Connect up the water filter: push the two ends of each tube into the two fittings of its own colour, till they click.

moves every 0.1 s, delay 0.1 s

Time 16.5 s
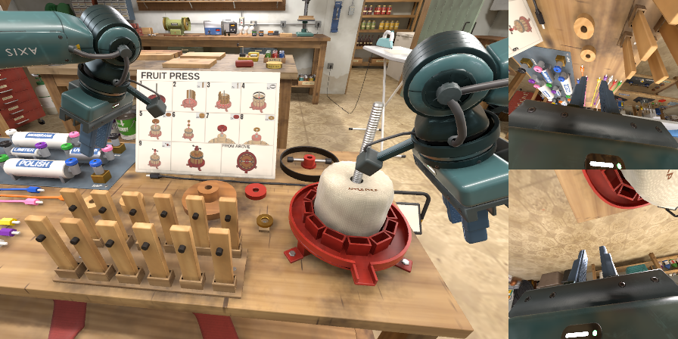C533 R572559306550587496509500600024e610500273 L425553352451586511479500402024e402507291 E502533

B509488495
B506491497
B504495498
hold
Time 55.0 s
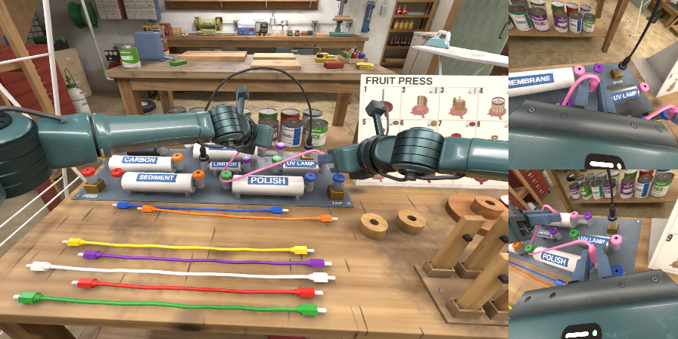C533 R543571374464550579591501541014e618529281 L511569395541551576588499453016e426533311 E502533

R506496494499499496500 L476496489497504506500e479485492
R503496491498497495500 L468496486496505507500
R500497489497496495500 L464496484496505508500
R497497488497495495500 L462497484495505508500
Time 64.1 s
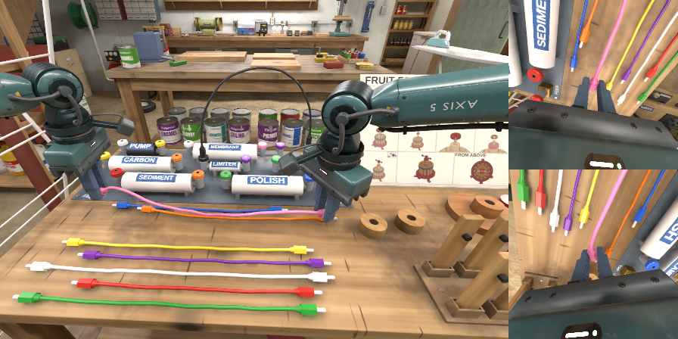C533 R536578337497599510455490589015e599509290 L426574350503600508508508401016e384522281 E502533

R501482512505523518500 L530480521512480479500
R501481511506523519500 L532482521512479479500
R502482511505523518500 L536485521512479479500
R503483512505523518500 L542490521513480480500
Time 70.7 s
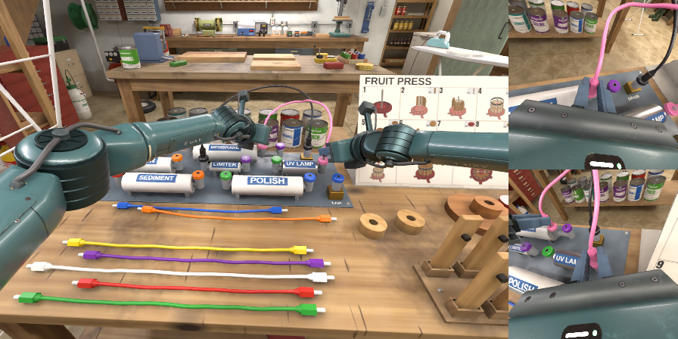C533 R550577394468550581593500537015e608529291 L511577415541551576588500453016e443540314 E502533

R503525500496501499500 L499522500497500501500
R504531500494501498500e494504506 L499530500495499502500
R504535500493501498500e492502507 L499536500493499503500
R505539500492501497500e493503506 L499541500492500504500
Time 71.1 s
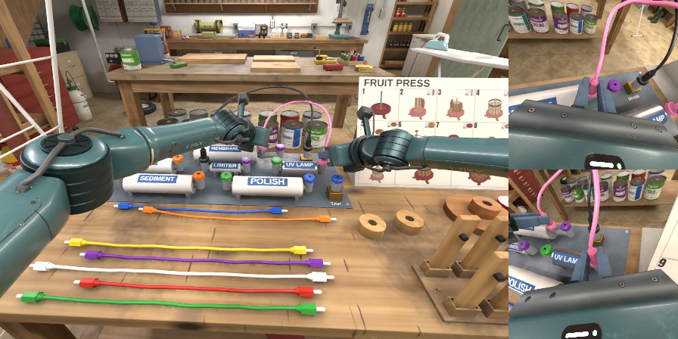C532 R550580396468550581593500537015e607531294 L511579417541550576588499453016e445543316 E502533

R505539500492501497500 L499538500
R504532500 L499534500
R502516500496501499500 L500517500497499502500
R500500500500500500500 L501500500500500500500
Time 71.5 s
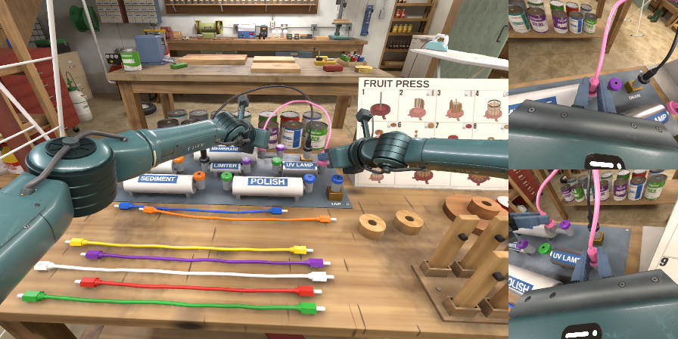C533 R550580395468550581593500537015e608531293 L511579416541550576588499453016e444542315 E502533

R500496500501500500500 L501496500501500500500
hold
R500497500 L501497501500500500500
R500498500500500500500 L501499501
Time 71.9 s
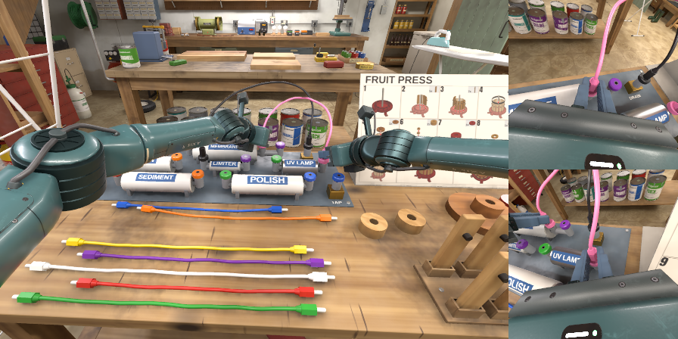C533 R550580394468549581593499537015e609531290 L511578414541550576588500453016e442540314 E502533

R500499500
hold
hold
R500500500500500500510 L501499500500500499510
R501500500500500500509 L500499500500500499508
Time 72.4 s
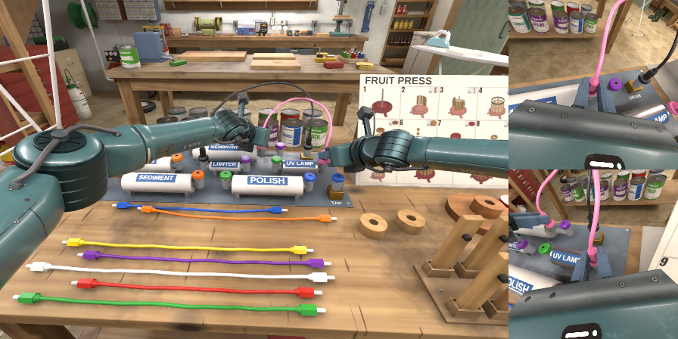C533 R550580394468550581593499537015e608531291 L511578415541550576588500453016e442540314 E502533

R501500498 L499499498500500500500
R502499494 L496499495
R503495486498499498500e506488492 L490494486499502503500
R505490479496497495500 L483490476497504506500
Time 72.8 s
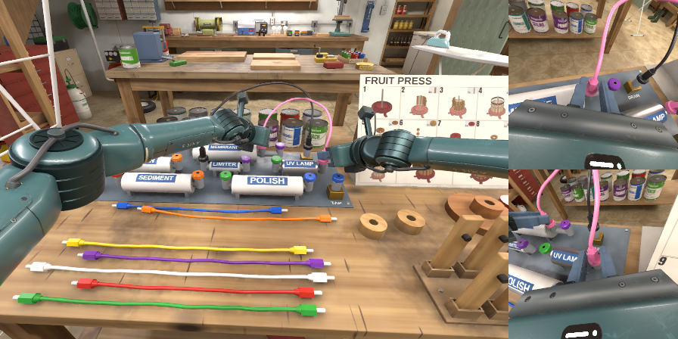C533 R550579392468550580593499537024e610529289 L510578413541550576588500452024e438538314 E502533

R504489472493493490500e505471486 L475488467494507511500e462472492
R502492470491491485500e505478487 L471490462491510515500
R500493468489489483500e504485490 L467492459489512518500
R497494468488488483500 L466495458489512518500
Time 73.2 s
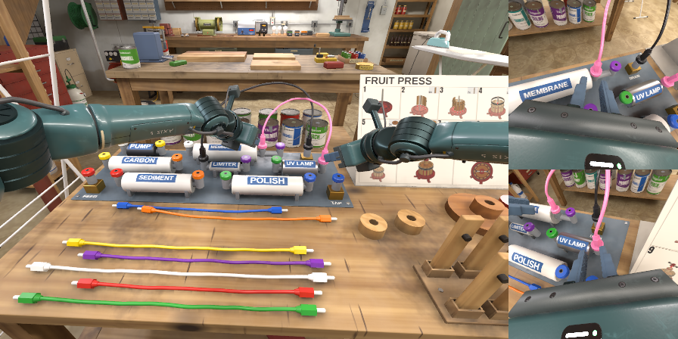C533 R551575381470563571588489547024e612520284 L499573399539564567581510443024e423527310 E502533

R494498469487488483500 L464499459489512519500
R492502469487488482500 L463504460488513519500
R490505470488488482500 L462508461488513519500
R489507471488489483500 L462509461488513519500
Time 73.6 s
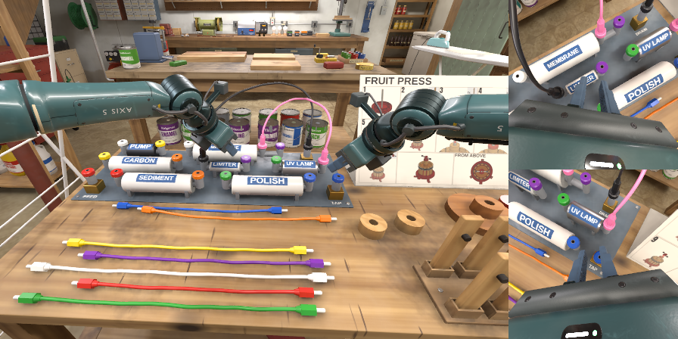C533 R549574368477582553574479564024e610514284 L484573383529582550566521428024e411522304 E502533

R487509471488489483500 L461509461489512519500
R487509470488488482500 L460509461489512519500
R488508470488488482500 L460509461488513519500e485490487
R488508471487489483500 L460509461488513519500
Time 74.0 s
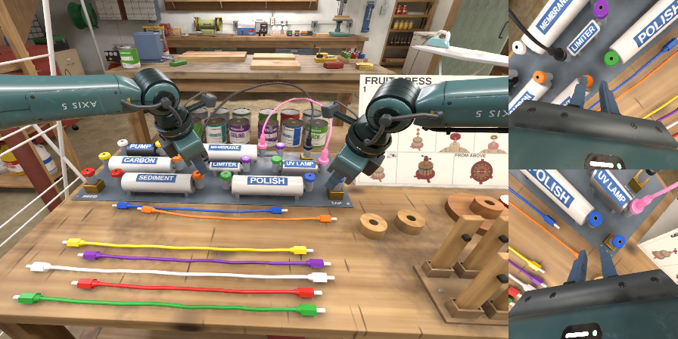C533 R544578355492593535555475579024e602509288 L467577367512593534546525415024e403518298 E502533

R488508471488489483500e472488512 L461508462489512519500
R488508470488488483500e469488512 L460509461489512520500
R488508470488489483500 L460508461489512520500
R489508471488489483500 L460508462488512519500
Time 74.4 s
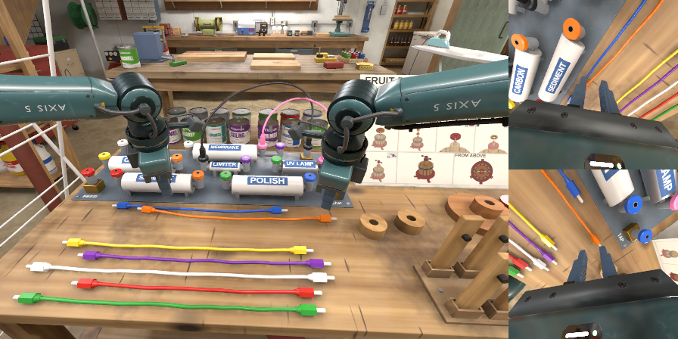C533 R539581343511598519535479591024e590505293 L451580351490597520523522405024e398516293 E502533

R489508471488489482500 L461508463489512519500
R488508471487488482500 L461509463489512519500
R488509472488489483500 L464509465490511518500e491497490
R489509474489490484500 L467508468490510516500e493497491
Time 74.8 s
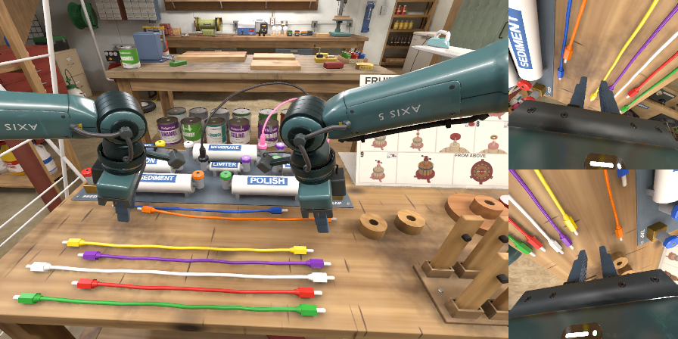C533 R534584331534594505515489598024e575504298 L434584336466594509502511401024e393515288 E502533

R491508478491491487500 L473506474492508513500
R494505485493494491500 L480505482494506510500
R497503492496497495500 L489503490
R499502497 L496501496499501502500
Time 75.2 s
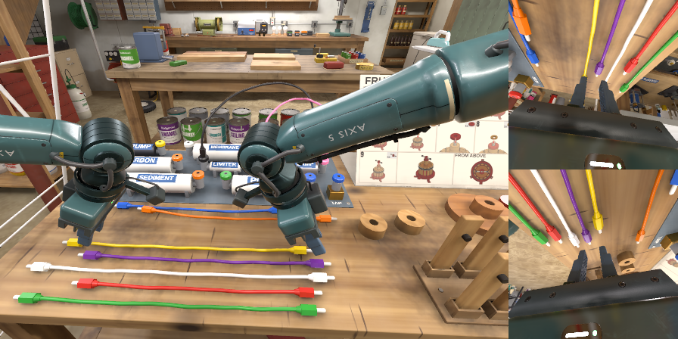C533 R530587322550587499503500600024e565505300 L424587326451587505490500400024e390515285 E502533

hold
hold
hold
R500506500 L500507500500499500500
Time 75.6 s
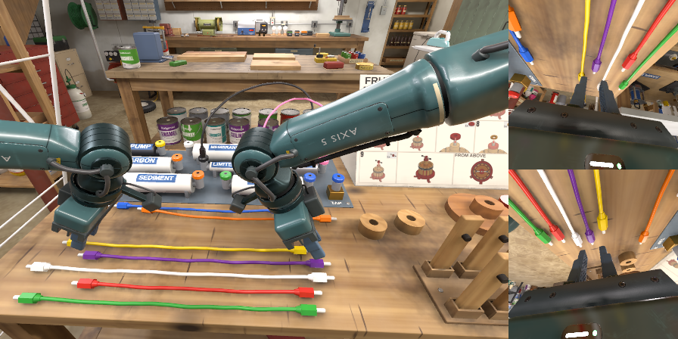C533 R530587322550587499503500600024e565505300 L423587326450587505490500401024e390515285 E502533

R501513500500501500500 L500514499500498500500
R501520500 L500520499500498500500
R501522500500501500500 L501522499500498500500
R500520500 L500520499e501515507
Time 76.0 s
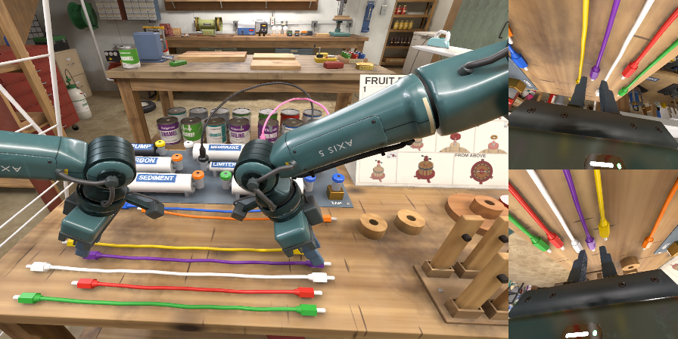C533 R531594322550586498504500600024e564509302 L423594326450587504493500400024e391518288 E502533

R500515500 L500515499e498515504
R500509500 L499509499500500500500e498510502
L500503500
hold
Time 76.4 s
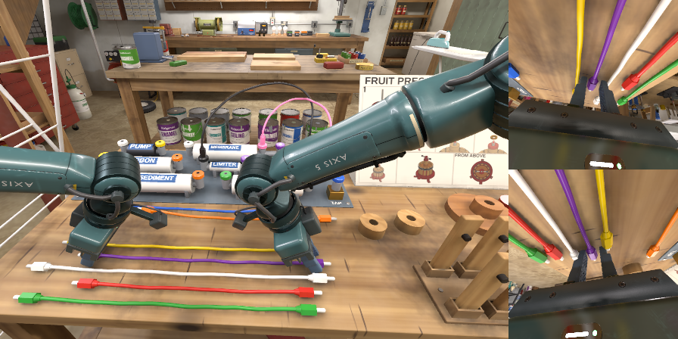C533 R531598322550586498504499600024e564511304 L423598326450587503493500400024e390522289 E502533

hold
hold
L500501500
R499502500499500500476 L500502500500500500476
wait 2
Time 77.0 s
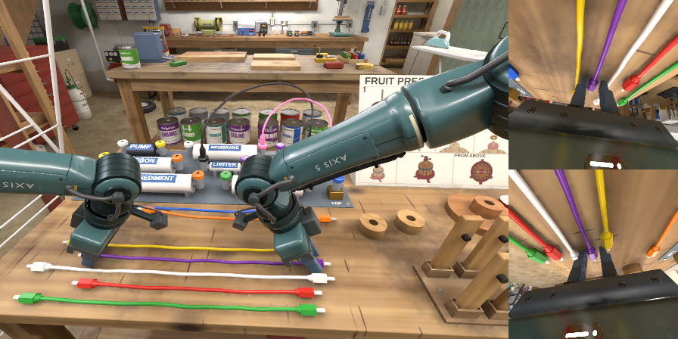C533 R531598322550586498504500600017e563512304 L424598326450587504493500400017e391522289 E502533

R500501500
R500501500500500501500
R499498500500500503500 L500498500500500498500
R498493500500500507500 L502493500499500494500
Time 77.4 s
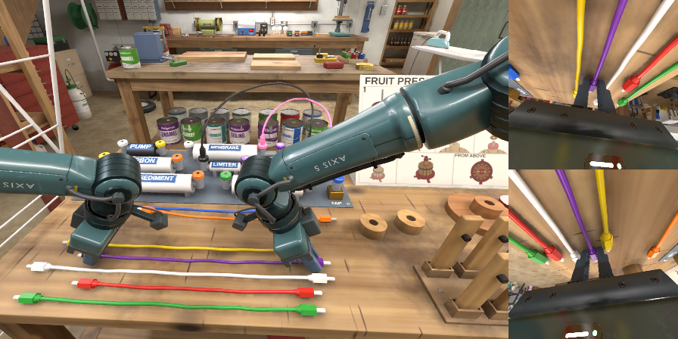C533 R530598322549587498504500600016e564511303 L424598325451587503493500400016e390522288 E502533

R496482500501500514500 L505482500499500485500
R493472501502501522500e543484484 L508472501499499477500
R492467505503502526500e550487480 L511467504501497473500
R492467512505505527500e550494480 L515467510503495471500
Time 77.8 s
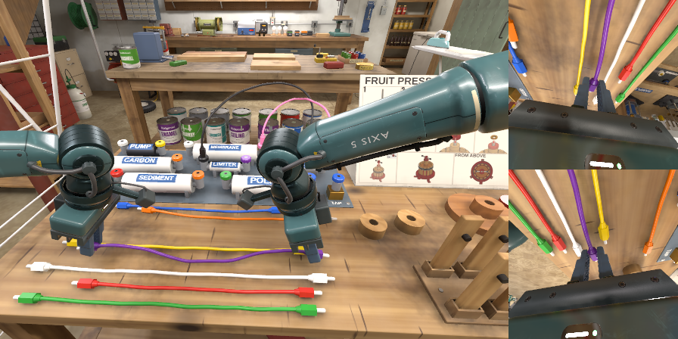C533 R528588323523597500506498600016e580506298 L427588326477597502495501400016e381522278 E502533

R495473523509511524500e541499482 L520471520506490472500
R497479532512517521500e530501486 L524475528509485474500
R498483538514520519500 L526479533510482475500
R498484540514520517500 L528480535511481476500
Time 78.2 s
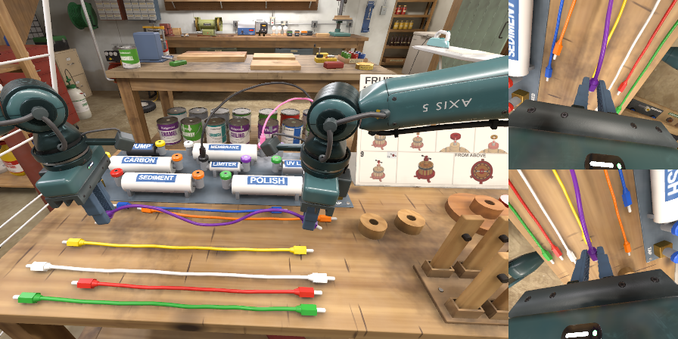C533 R527579335493599515528488595016e594507292 L436577336514598512515510402016e378524273 E502533

R498485541515521517500 L530483536512481476500
R499486541515522517500 L532486536512481476500
R498489540515521517500 L534491535512481476500
R496491540515521517500e502501499 L536494535512480476500
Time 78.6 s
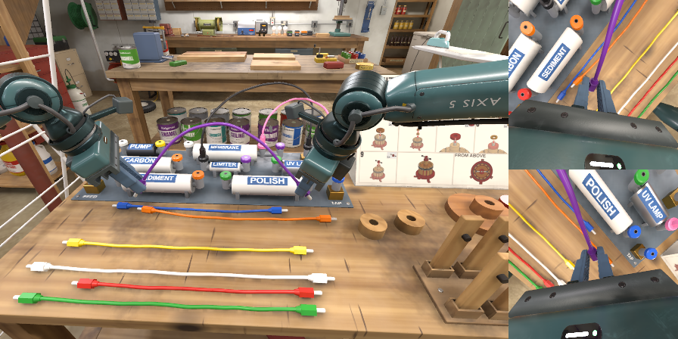C533 R526573352478589540560480578016e598508289 L450570351541584535546514412016e378527274 E502533

R495495540514521517500e497501502 L537497535511481477500e507501512
R495495540514521517500 L539497534511482478500e511500517
R495497540514521517500 L541498531509485482500e517496523
R494497540514521517500 L545499526507488486500e522497528
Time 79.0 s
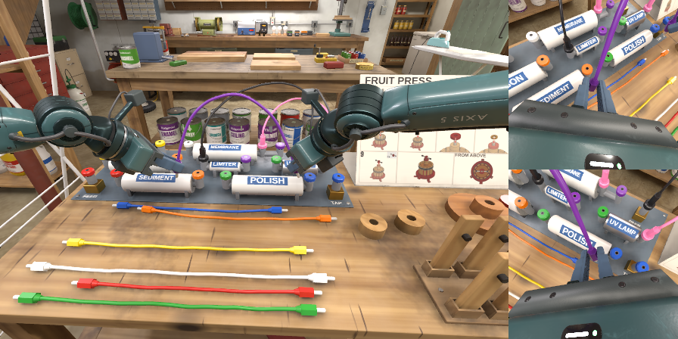C533 R524570369474573564584484552016e596509292 L466569365552563557570507428016e383527281 E502533

R492498542513519515500 L549500523506492491500
R490498543512516513500 L551502520504495494500
R488500545510513511500 L550502519503496495500
R486501544507511508500e472520520 L547502517503496495500
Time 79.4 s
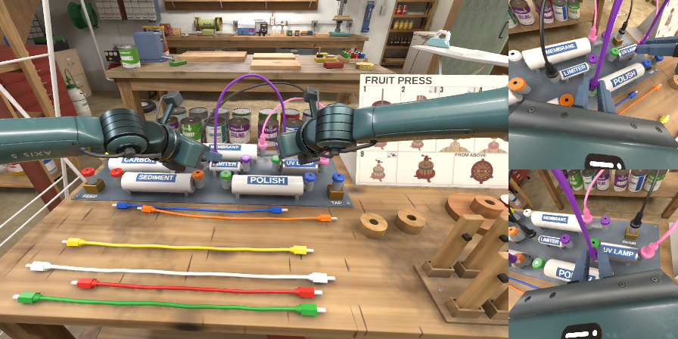C533 R520570387479556580596495529016e589518299 L486569373554554565576502435016e395528295 E502533

R487502537505508506500e472514516 L539501514502497496500
R490501525504505504500 L527501510501498498500
R495501514 L515501505501499499500
R498499506
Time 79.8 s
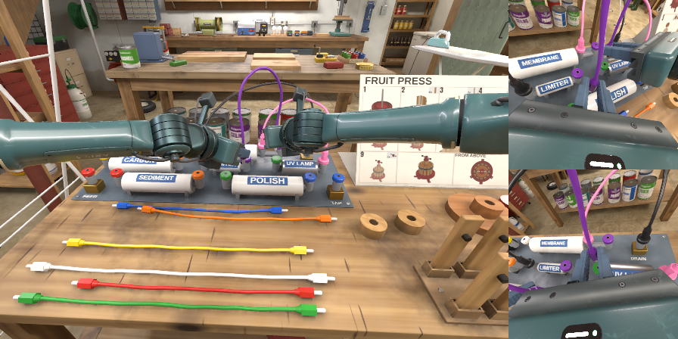C533 R516570398482550585598500521016e580523304 L498569378554550568578500438016e404531302 E502533

L500500500
L500500500
hold
hold
R502501504 L500500504
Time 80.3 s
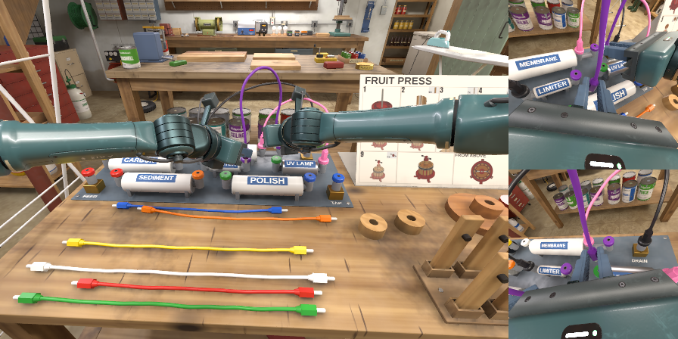C533 R516570399482550585598500521016e580523304 L499569378554550568578500438016e405531302 E502533

R504501509 L500501509
R507501519 L500502518e510497505
R509501527 L500502526e514496507
R511502531 L500502530e517496508
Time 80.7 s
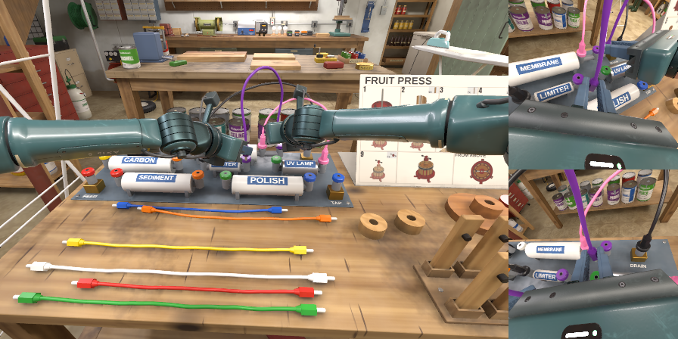C533 R519571406482550585598500521016e578525306 L499570385554550568578500438016e408530304 E502533

R510503528 L500504528e517499508
R508505521 L499505520e512502506
R504504513 L499504512e508501504
R502503506 L500503506
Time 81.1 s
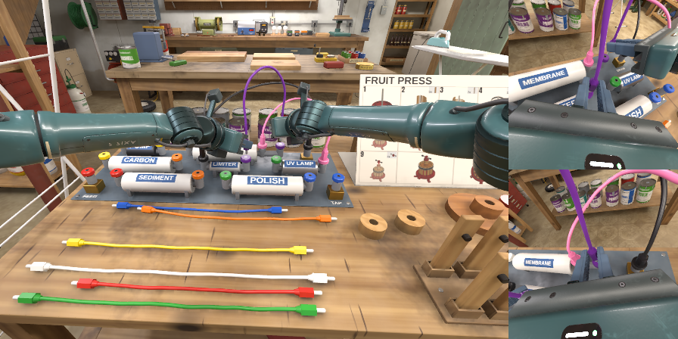C533 R522572415482550585598500521016e573529308 L499572394554550568578500438016e414530307 E502533

hold
hold
hold
hold
R500503499 L497503498
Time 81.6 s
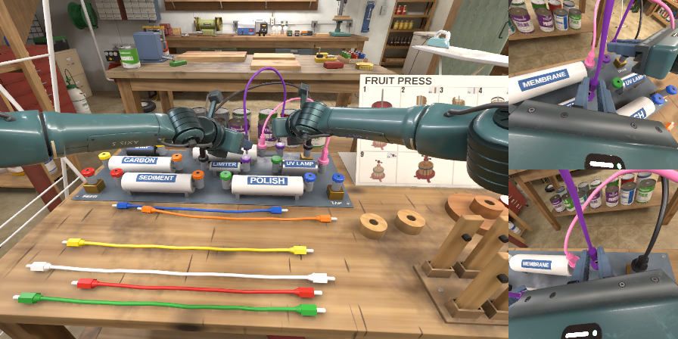C533 R522573415482550585598500521016e572529308 L499572394554550568578500438016e414530307 E502533

R501506498 L496506498501500500500
R501508499 L497508499
R500508501 L501508500500500500500
R499508501 L501506501
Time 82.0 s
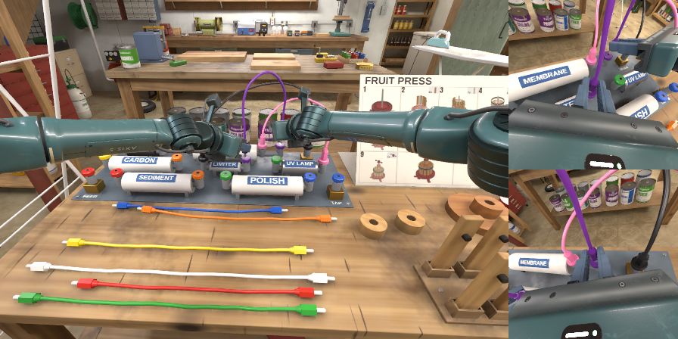C533 R523575415482550585598500521016e573531308 L498575394554549568578500438016e413532307 E502533

R499506501499501500500 L501507500499500500500
R500506501 L500506500
hold
hold
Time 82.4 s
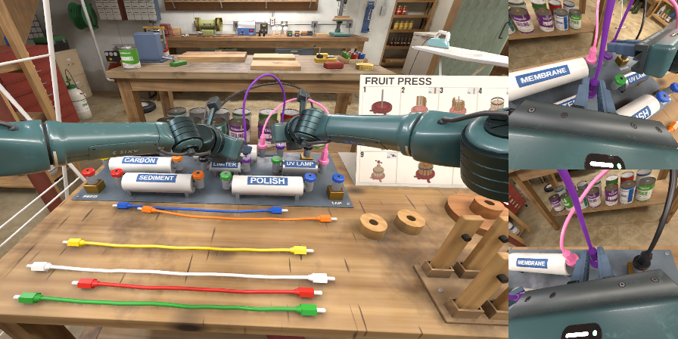C533 R522576416483550585598500520016e572532308 L498575394554549568578500438016e414533307 E502533

R501511500 L499511500498500502500
R501518500497500499500 L499517500497500502500
R501526501495500499500 L498525500496499503500
R502531501494500498500 L497531500494499503500
R502537500494501498500 L497535500493499504500
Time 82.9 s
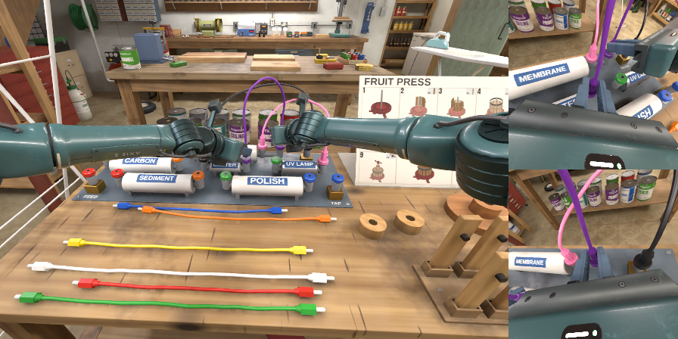C533 R522579417482551584598501521016e571534310 L498577395554549568579500438016e414535309 E502533

R502541500493501498500 L497540500492499505500
R502538500 L497540500e507505503
R502535500 L497532501493500504500e505502502
R501517500496500499500 L499515500497500502500e500499500
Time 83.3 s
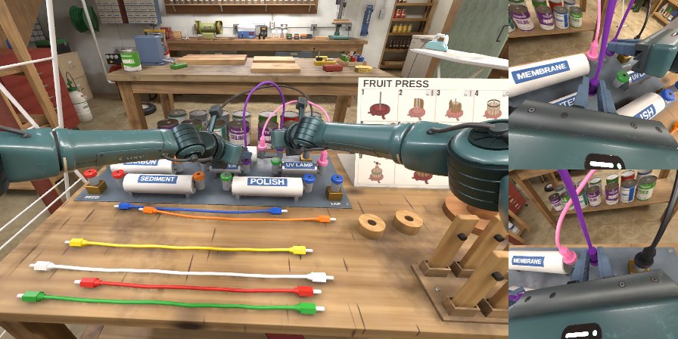C532 R522580418482550585598500520016e570536311 L498579396554550568579500438016e415536310 E502533

R500499500500500500500 L500499500500500500500
R500495499501500500500 L500495500501500500500
hold
R500497500500500500500 L500496500
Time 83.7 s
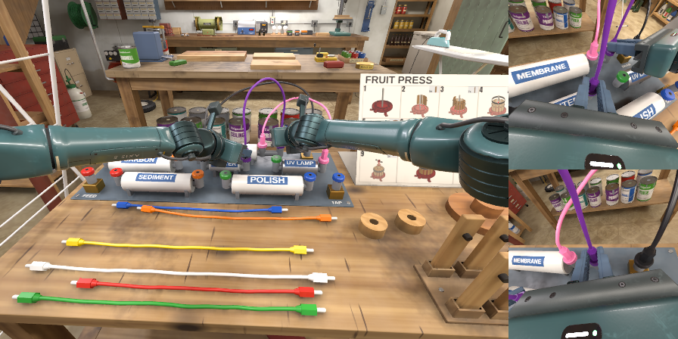C533 R522579415482550585598500521016e572533308 L498578394554550568578500438016e413534307 E502533

R500498500e497495500 L500498500500500500500
hold
L500498500
hold
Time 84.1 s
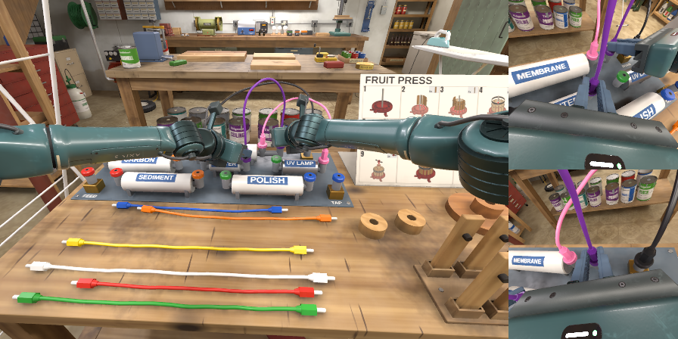C533 R522579415482550585598500521016e572532308 L498578394554550568578500438016e414534307 E502533

hold
R500499500500500500510 L500499500501500499510
R500500500500500500508 L500499500501500499508
R501500497 L499502497
R501501493499500499500 L497500495499500501500
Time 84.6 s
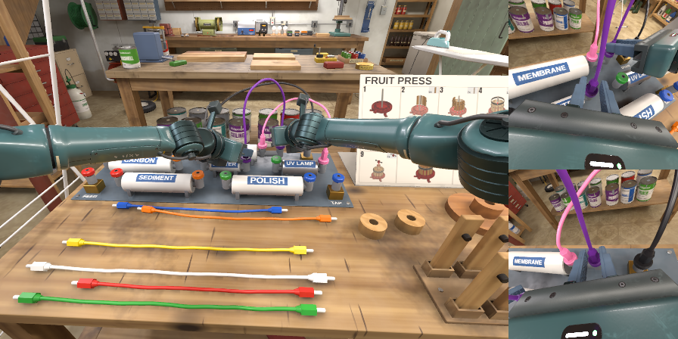C533 R522579416482550585598500521024e572532308 L498578394554549568578500438024e413535307 E502533

R503495483498498497500 L489495486498501503500
R504490472496496494500 L481490477497503506500
R504489462492492490500 L472489469495506511500e477470482
R503490455489489486500 L467490464493509516500
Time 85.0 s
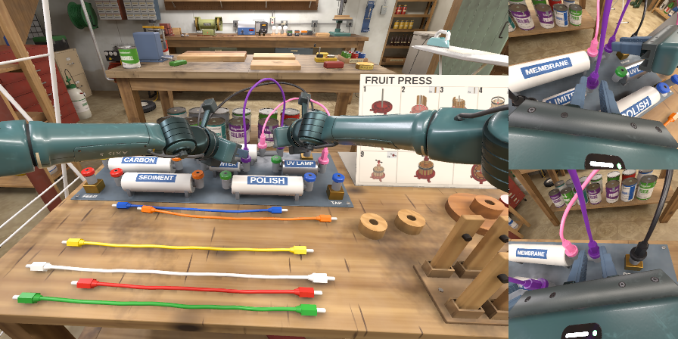C533 R523576407482554582597495525024e579524305 L493575387553554565577503436024e406527302 E502533

R503493451487487484500 L465492461491510518500
R502495450486486483500 L465495459490510519500
R501500450485486483500e509477487 L463500459490511520500
R499504449485486483500e504480490 L462504459490511520500
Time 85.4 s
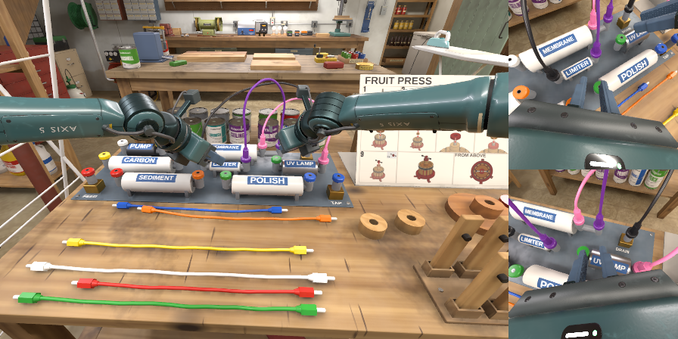C533 R524573387482572567588481544024e586513299 L478572371544574552565514425024e396520293 E502533

R499508449485486483500 L461508460490511520500
R499509448485486482500 L461509460490510520500
R499509449485486483500 L461510460490510519500
R498509449485486483500 L460510460490510520500
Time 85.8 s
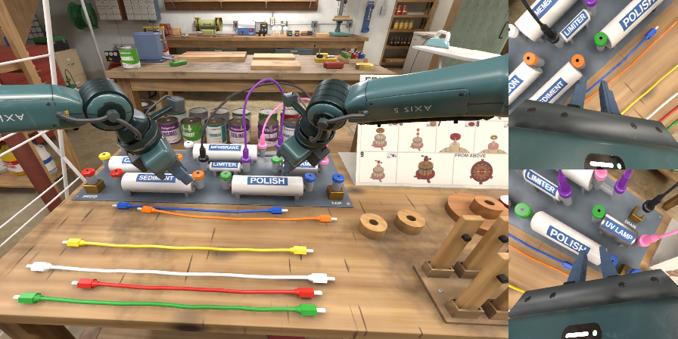C533 R524576366491587548571472565024e586508296 L461575355527589536548520415024e389518285 E502533

R498509449485486483500 L460510460490511520500e489494483
R499509449486486482500e486489499 L461509461491511520500
R499509449486486482500e483488499 L460509461491510520500
R499509449486486483500e482490501 L459508461490510520500
